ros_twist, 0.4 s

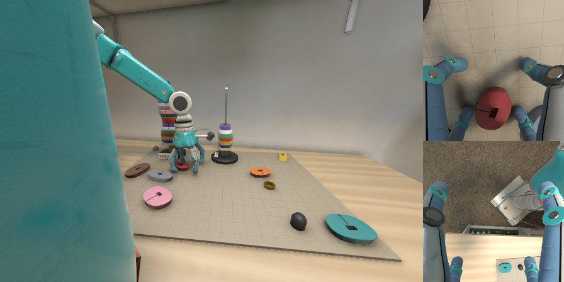R 311 -222 439, -28 -20 -94, -9 98 -18, 126, tips 0 -73 123, 72 0 123, 0 72 123, -72 0 123. L 318 495 21, 5 -5 -100, -1 -100 5, 83, tips 0 48 123, 48 0 123, 0 -48 123, -48 0 123. Base. Head 56 18. Camera 129 77 260, 54 78 -31, 82 -57 0

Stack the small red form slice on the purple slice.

right_twist: {linear: {x: 0.000, y: 0.000, z: 0.000}, angular: {x: 0.00, y: 0.00, z: 0.00}}
right_gripper: {position: 0.126}
right_thumb: {thumb_x: 0.000, thumb_y: 0.000, thumb_z: 0.000}
right_index: {index_x: 0.000, index_y: 0.000, index_z: 0.000}
right_middle: {middle_x: 0.000, middle_y: 0.000, middle_z: 0.000}
right_ring: {ring_x: 0.000, ring_y: 0.000, ring_z: 0.000}
left_twist: {linear: {x: -0.001, y: -0.001, z: -0.001}, angular: {x: 0.00, y: 0.00, z: 0.00}}
left_gripper: {position: 0.061}
left_thumb: {thumb_x: 0.000, thumb_y: -0.030, thumb_z: 0.000}
left_index: {index_x: -0.031, index_y: 0.000, index_z: 0.000}
left_middle: {middle_x: 0.000, middle_y: 0.031, middle_z: -0.001}
left_ring: {ring_x: 0.031, ring_y: 0.000, ring_z: 0.000}
cmd_vel: {linear: {x: 0.000, y: 0.000}, angular: {z: 0.000}}
head: {pan: 0.00, tilt: 0.00}
